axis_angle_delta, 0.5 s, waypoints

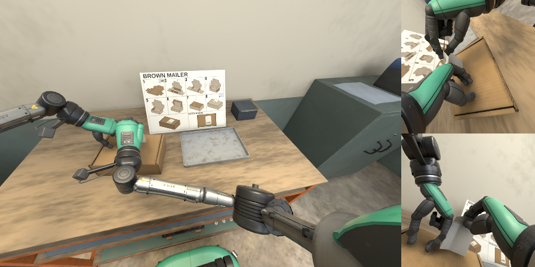R 555 151 172, 84 12 -53, 54 -8 84, 0, tips 14 42 124, 23 51 125, 5 51 125, -10 43 56, -22 42 50. L 558 229 89, 1 1 -100, -5 100 1, 24, tips 15 -27 125, 23 -66 125, 6 -66 125, -10 -40 66, -22 -39 59. Base. Head -12 37. Camera 142 -19 508, 70 -17 -70, -21 -98 3

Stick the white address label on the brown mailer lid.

right position: 0.1 0.0 -0.1; thumb: 0.3 3.0 -1.6; index: -0.4 -1.6 -0.8; middle: 0.0 -1.5 -0.9; ring: 0.0 0.0 0.0; little: 0.0 0.0 0.0
left position: 0.0 0.1 -1.1; rotation: 0.62 0.76 0.19 0.9; gripper: 3.1; thumb: 0.0 0.1 0.0; index: 0.1 -0.7 0.2; middle: 0.0 -0.6 0.2; ring: 0.0 0.0 -0.1; little: 0.0 0.0 0.0
base: 0.0 0.0 0.0
head: 0.9 -0.2
